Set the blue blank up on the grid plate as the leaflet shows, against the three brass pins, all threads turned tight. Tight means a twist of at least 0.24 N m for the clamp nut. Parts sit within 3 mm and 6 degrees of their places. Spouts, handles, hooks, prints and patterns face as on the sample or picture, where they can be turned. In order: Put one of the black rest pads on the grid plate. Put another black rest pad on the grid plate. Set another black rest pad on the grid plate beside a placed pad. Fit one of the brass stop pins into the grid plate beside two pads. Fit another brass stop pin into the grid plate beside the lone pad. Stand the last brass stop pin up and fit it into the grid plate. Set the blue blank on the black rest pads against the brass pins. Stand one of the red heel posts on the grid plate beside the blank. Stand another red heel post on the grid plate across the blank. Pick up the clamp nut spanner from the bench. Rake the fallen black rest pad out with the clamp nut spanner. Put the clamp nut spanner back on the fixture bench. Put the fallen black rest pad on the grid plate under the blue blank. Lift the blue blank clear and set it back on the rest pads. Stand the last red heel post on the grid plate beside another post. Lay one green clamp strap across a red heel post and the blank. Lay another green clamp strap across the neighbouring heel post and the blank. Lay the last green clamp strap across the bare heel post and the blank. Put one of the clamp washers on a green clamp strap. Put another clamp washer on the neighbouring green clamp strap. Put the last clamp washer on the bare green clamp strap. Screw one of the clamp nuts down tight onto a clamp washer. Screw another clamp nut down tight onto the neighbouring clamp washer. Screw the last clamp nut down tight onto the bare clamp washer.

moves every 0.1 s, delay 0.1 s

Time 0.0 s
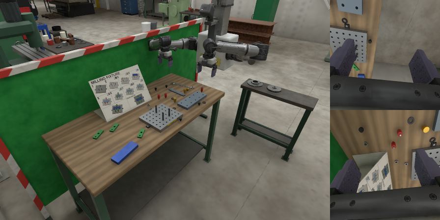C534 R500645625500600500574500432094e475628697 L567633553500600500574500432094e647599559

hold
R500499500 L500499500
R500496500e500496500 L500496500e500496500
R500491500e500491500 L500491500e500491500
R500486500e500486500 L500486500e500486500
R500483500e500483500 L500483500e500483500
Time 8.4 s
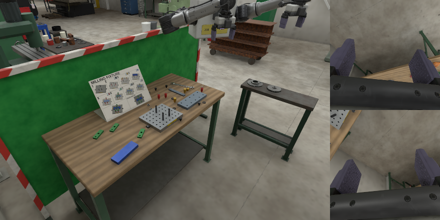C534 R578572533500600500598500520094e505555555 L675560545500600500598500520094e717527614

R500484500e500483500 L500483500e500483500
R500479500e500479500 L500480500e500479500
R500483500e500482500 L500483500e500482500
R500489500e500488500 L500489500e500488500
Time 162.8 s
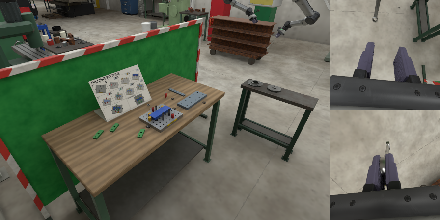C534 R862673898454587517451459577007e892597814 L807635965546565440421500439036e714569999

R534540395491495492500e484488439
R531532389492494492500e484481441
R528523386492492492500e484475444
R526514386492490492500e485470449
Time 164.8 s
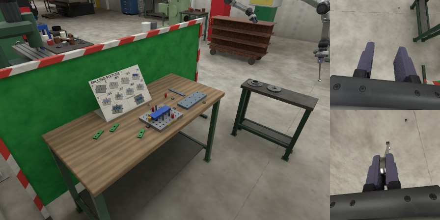C534 R889684723499594465449530581007e868563758 L807635965546565440421500439036e714569999

R502490479e498496498
R501494486499500499500
R501496493499500499500
hold
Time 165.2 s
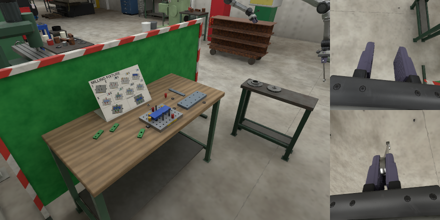C534 R889680715502592462451534580007e868562757 L807635964546565439421500439036e714569999

hold
R500500500
hold
hold
R501502499 L500502500
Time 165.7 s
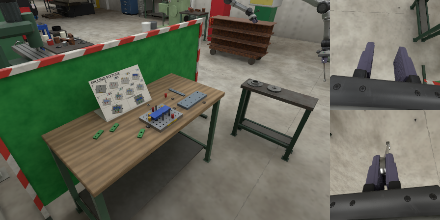C534 R889680715502592462451534580007e868562757 L807635965546565440421500439036e714569999

R501505499e500506500 L500506500e500506500
R500509500e501509500 L500510500e500510500
R500512500e501512500 L500512500e500513500
R500514500e501514500 L500514500e500515500
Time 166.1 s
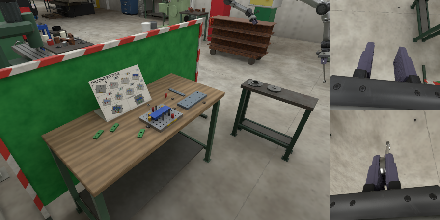C534 R889684715502592462451534580007e868566757 L807639965546565439421500439036e714572999

R500518500e500518500 L500518500e500518500
R500521499e499521500 L500521499e500520500
R501523499e498525500 L500524500e501523500
R500525500e497526500 L500525500e501524499
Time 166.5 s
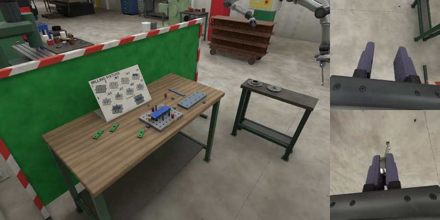C534 R889693715502592462451534580007e867576757 L807648964546565439421500439036e715581999

R500522500e499522500 L500522500e500522500
R501521499e500522500 L500522500e500521500
R501520499e500521500 L500522500e500521500
R500520499e500520500 L500521500e500521500
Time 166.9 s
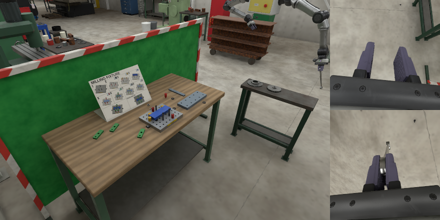C534 R889703715502592462451534580007e866586757 L808658964546565439421500439036e715591999

R500520499e501520500 L500520500e500520500
R501518499e501519500 L500519500e500520500
R501519500e500519500 L500520500e500520500
R500519500e500519500 L500520500e500520500
